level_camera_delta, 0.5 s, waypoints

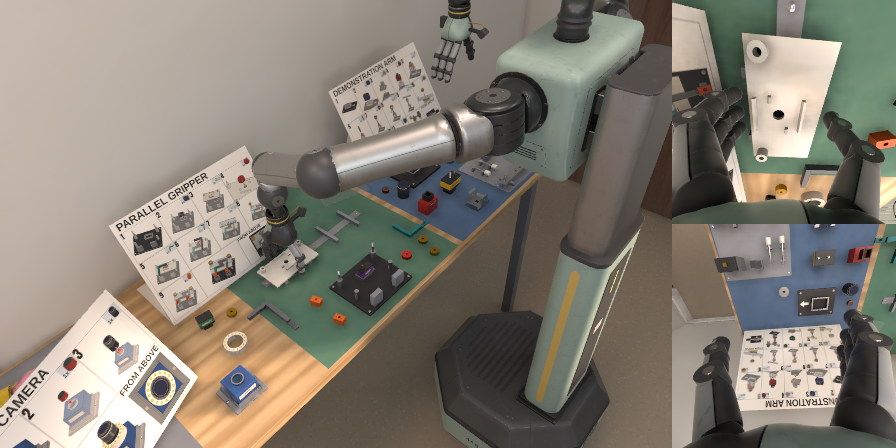R 280 756 1481, 0 100 0, -70 0 -72, 126, tips 0 -75 145, 23 74 147, 0 74 147, -23 74 147. L -233 1070 1046, 1 100 -1, 72 -1 -69, 93, tips 0 56 145, 23 -55 147, 0 -55 146, -23 -54 147. Base. Camera 1098, -6 67 74, 100 9 0

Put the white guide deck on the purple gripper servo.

R500500500500500500500 L501505500500500500487t500493500i500508500m500506500r500508500 B500500500
